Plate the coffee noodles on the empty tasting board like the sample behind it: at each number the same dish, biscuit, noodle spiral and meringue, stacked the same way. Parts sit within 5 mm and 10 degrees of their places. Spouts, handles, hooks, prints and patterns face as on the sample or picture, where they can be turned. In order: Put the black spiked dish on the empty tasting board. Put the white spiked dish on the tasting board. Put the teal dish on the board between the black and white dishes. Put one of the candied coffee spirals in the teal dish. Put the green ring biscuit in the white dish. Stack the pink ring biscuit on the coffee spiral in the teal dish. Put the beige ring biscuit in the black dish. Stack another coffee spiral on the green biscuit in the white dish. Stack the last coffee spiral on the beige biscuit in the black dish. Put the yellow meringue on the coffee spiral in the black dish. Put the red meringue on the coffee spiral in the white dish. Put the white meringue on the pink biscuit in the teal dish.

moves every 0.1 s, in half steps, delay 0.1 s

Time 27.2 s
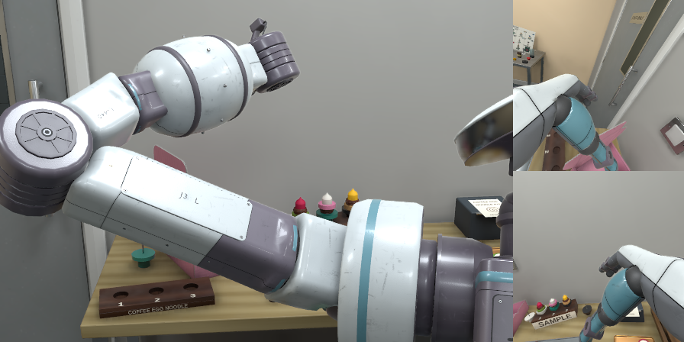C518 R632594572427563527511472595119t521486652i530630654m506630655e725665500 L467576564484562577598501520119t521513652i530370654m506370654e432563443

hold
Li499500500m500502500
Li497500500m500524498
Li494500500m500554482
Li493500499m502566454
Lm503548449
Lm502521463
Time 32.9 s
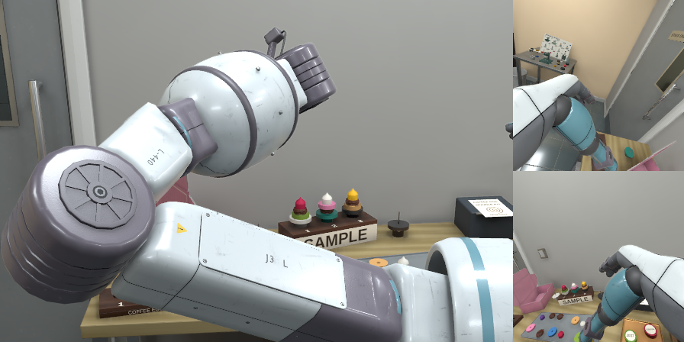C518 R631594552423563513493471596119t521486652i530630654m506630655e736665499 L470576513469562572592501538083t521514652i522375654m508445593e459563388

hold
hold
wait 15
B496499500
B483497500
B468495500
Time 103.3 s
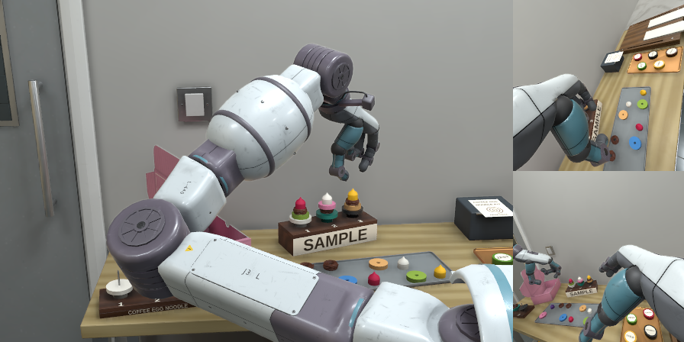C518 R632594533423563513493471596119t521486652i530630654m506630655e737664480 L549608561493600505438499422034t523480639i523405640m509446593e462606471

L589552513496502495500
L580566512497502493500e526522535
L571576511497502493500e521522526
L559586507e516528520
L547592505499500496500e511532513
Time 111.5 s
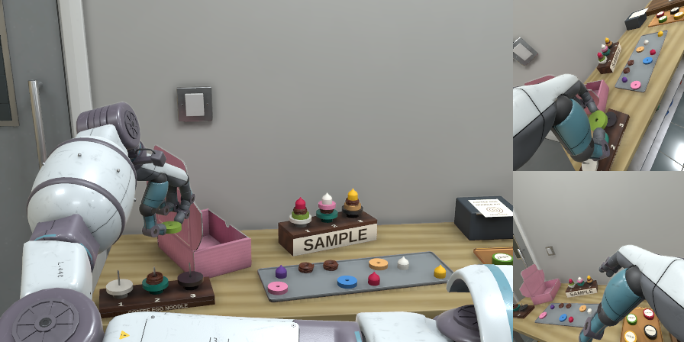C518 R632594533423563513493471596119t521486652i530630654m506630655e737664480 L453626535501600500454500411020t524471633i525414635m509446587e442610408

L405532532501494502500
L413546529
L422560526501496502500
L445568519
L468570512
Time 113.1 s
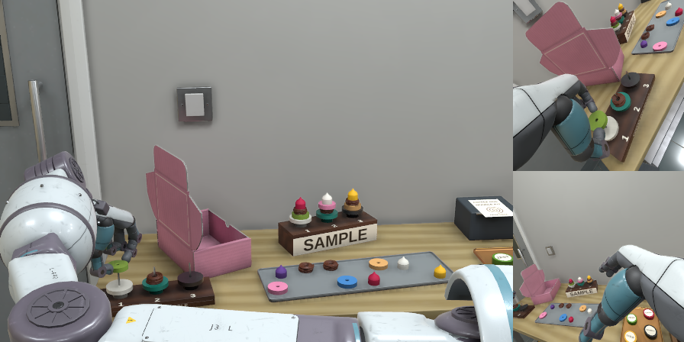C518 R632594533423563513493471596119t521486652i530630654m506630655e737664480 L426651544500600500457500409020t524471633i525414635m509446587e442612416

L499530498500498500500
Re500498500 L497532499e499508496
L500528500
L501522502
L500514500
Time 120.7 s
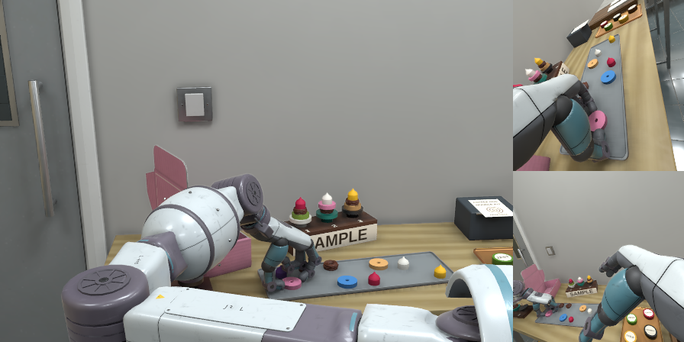C518 R632594533423563513493471596119t521486652i530630654m506630655e737664480 L515670560500600501418501442022t524472633i525413635m509446590e449620444

Lm500500498
L497504499m500500498
L497494499i500502500
L497482499
L500464500
L500450500
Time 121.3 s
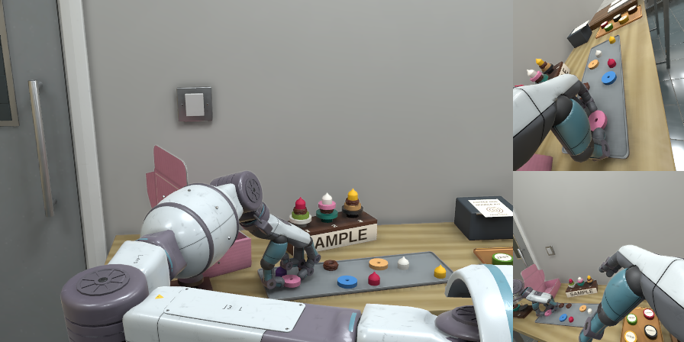C518 R632594533423563513493471596119t521486652i530630654m506630655e737664480 L514667560500600500418500442021t524471633i525414635m509446588e449619444

L500430500
L500412500
L500402500
L498398501e506480517
L497396499e509478522
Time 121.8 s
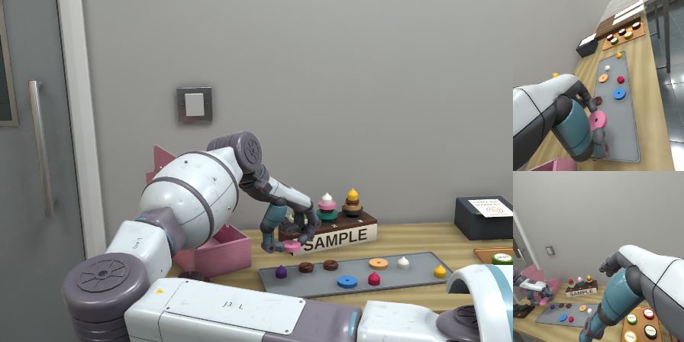C518 R632594533423563513493471596119t521486652i530630654m506630655e737664480 L514646560500600500418500442020t524471633i525414635m509446588e449617446

L497394499e509478524
L496396500e511474528
L496394500
L494394500499498503500
L491396499
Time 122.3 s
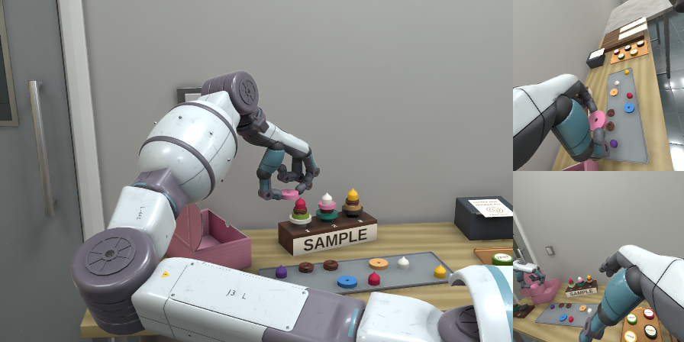C518 R632594533423563513493472596119t521486652i530630654m506630655e737664481 L513617559500600500418500442020t524471633i525414635m509446588e452610452

L489396498500498500500
L483400496500496500500e517468528
L464414495500492500500e510470515
Re500498496 L443434490500490500500e501476497
L420466486500486500500e489490478
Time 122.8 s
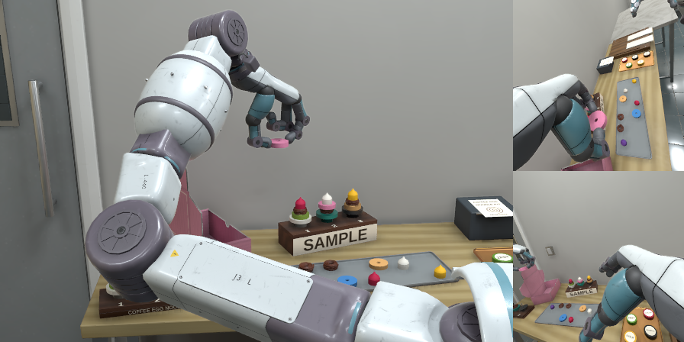C518 R632594533423563513493471596119t521486652i530630654m506630655e737664480 L508592559500600500421500439020t524471633i525414635m509446588e456603460

Re498504505 L401490482501482502500e482500464
L395500483501482502500e480504460
L395502483500482500500e482506460
L397500482500482500500
L397500482499482503500
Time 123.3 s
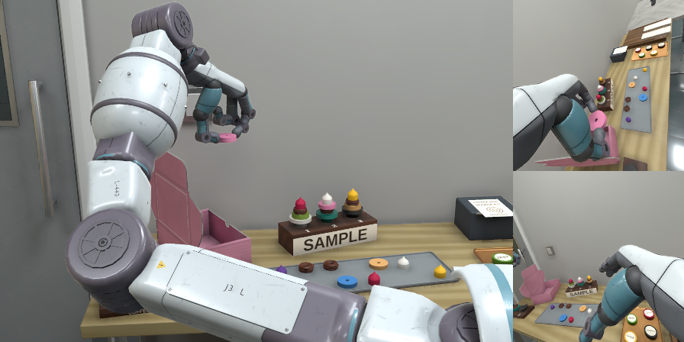C518 R632594533423563513493471596119t521486652i530630654m506630655e737664480 L480588554501600500432501426020t524471633i525414635m509446588e452602451

L397498482499480503500
L399502483501480502500
L404514484501482502500
L415532486501486502500
L441562491501490502500
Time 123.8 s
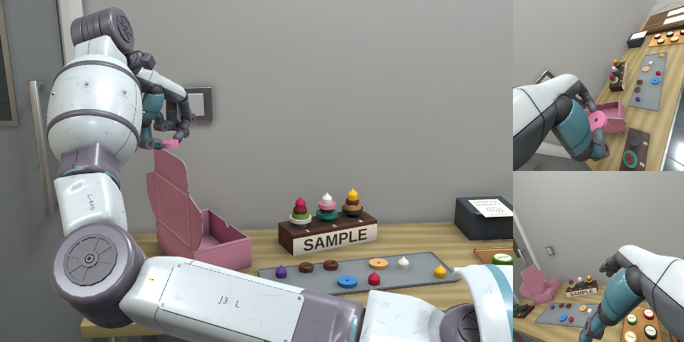C518 R632594533423563513493471596119t521486652i530630654m506630655e737665480 L453590549500600500446500416020t524471633i525414635m509446588e449604444

L466590494501494502500
L481604496500496500500
L489606498
L493604498
L496604500
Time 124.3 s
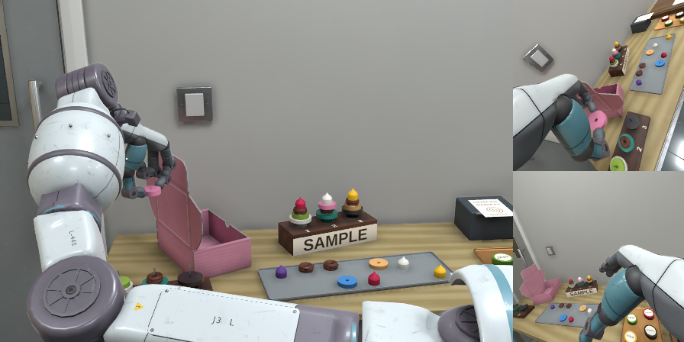C518 R632594533423563513493471596119t521486652i530630654m506630655e737665480 L445615547500600500450500414020t524471633i525414635m509446588e445610430

L497604499
L498604501500498500500
L497594499
L500580500
L500558500
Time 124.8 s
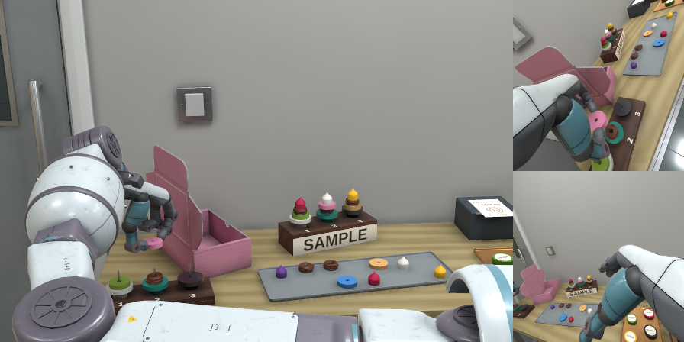C518 R632594533423563513493471596119t521486652i530630654m506630655e737665480 L444642547499600499450499413020t524471633i525414635m509446588e443612420

L500538500
L500518500
hold
hold
L500508500
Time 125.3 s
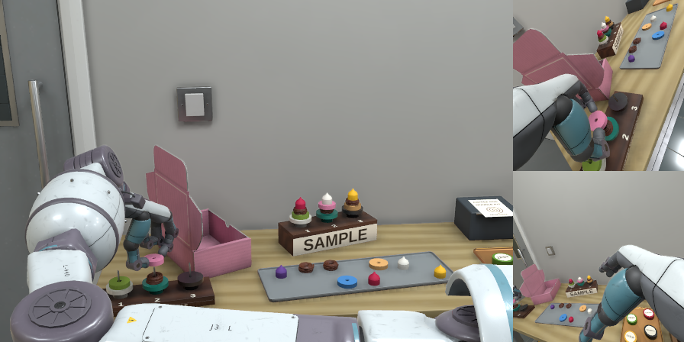C518 R632594533423563513493471596119t521486652i530630654m506630655e737664480 L444649547500600500450500413020t524471633i525414635m509446588e443613417

L500516500
L500522500
L500524500
L499524498
L499522498
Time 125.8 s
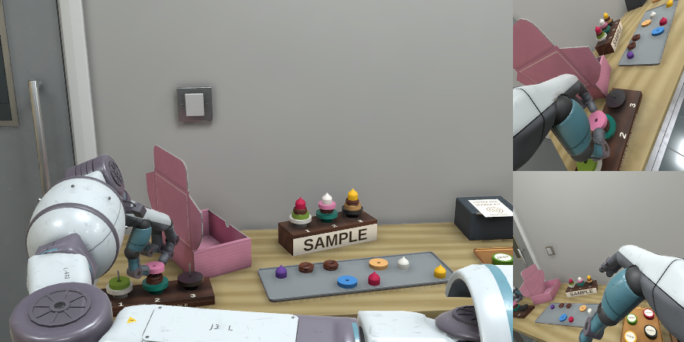C518 R632594533423563513493471596119t521486652i530630654m506630655e737665480 L444654547500600500450500413020t524471633i525414635m509446588e442613417

L500514500
hold
hold
hold
Li500501500
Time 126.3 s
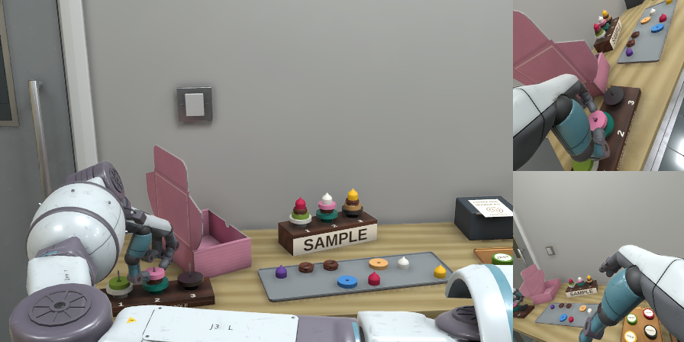C518 R632594533423563513493471596119t521486652i530630654m506630655e737665480 L444657547500600500450500413020t524471633i525414635m509446588e442613416

Li500501500
Lt500501500i500499500
hold
Lt500502500i500498500
Lt500502500
Lt500504501i500496500
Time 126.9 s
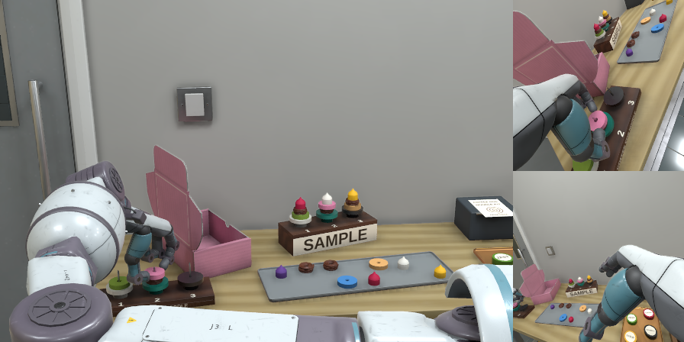C518 R632594533423563513493471596119t521486652i530630654m506630655e737665480 L444657547500600500450500413022t524472633i525412635m509446588e442613416

Lt500503500i499496500m500500502
Lm500500504
Lt500501500m500500504
L500492500t500502503i499498503m500500503
L500478500t500502503
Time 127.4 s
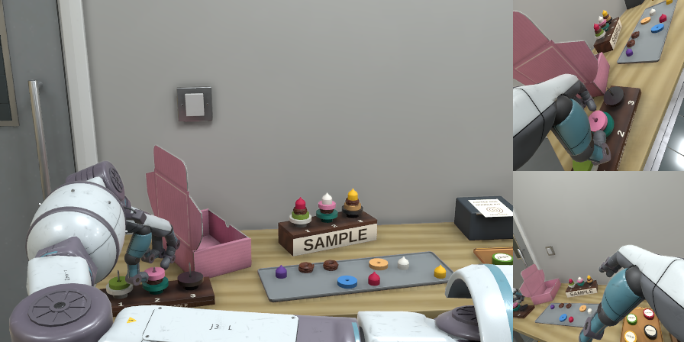C518 R632594533423563513493471596119t521486652i530630654m506630655e737665480 L444657547500600500450500413028t524476633i524408635m509446591e442613416

L500458500m500500501
L500436500
L502414499
L502400499
L504394499
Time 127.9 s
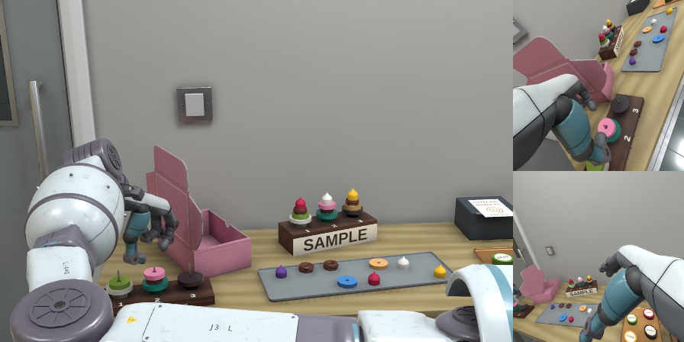C518 R632594533423563513493471596119t521486652i530630654m506630655e737665480 L444643547500600500451500413031t524478636i524406638m509446593e443612418

L504394500
L504392500
L508392499500502500500
L509392496e512488553
Re502500499 L514392497e515480554
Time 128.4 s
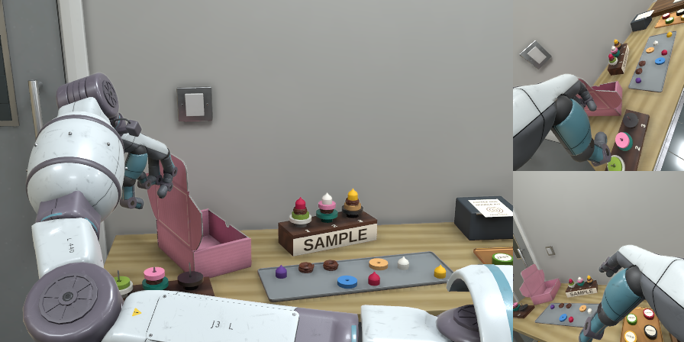C518 R632594533423563513493471596119t521486652i530630654m506630655e737665480 L445613547500600500450501413031t524478636i524406638m509446593e444611429

L518394495t499502503i500498502e516474558
L521392494e519472561
L531396492498502501500t499501502e522470556
L546406486498504501500e520470546
L566430481t501500500
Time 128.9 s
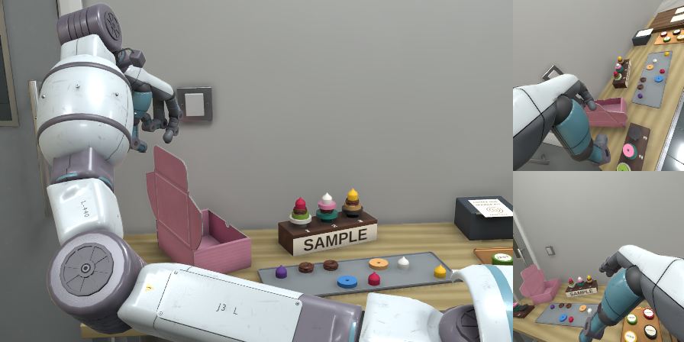C518 R632594533423563513493472596119t521486652i530630654m506630655e737664480 L451585545501600500449500414034t523480639i524404640m509446593e449605444

L586464473501504502500
L597490469500506500500
L602500469499506498500
L605502472499506498500e496502489
L607502476499506498500e498500494
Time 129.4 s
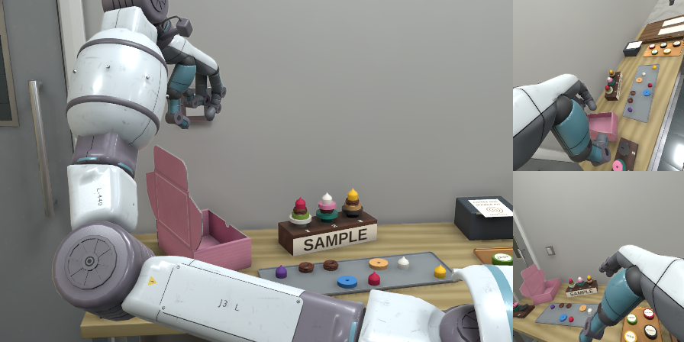C518 R632594533423563513492471596119t521486652i530630654m506630655e737664480 L474574538499600501446500416034t524479639i524404640m509446593e449604445

L609502482499506498500e502498506
L610502490499508498500
L610502501499508498500
L608502512499506498500
L606502525499506498500e525486555
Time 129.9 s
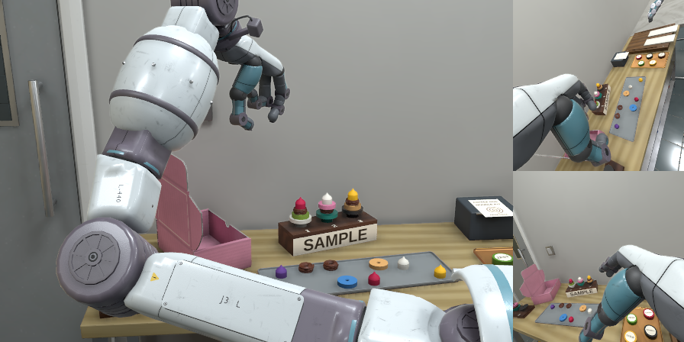C518 R632594533423563513493471596119t521486652i530630654m506630655e737664480 L503574534499600501441500419034t524479639i524404640m509446593e451603448

L602502536499508498500e529486559
L597502546499508498500e537484569
L593502556499506498500e543484573
L587500565501506497500
L579500572501506497500
